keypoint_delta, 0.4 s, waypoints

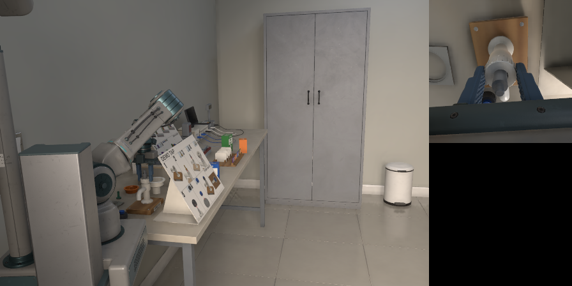R -315 528 1679, -1 100 -1, 97 1 -26, 40. Base. Camera 654, -1 22 97, 100 4 0

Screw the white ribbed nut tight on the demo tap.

R500500499539501530461499470 B500500500
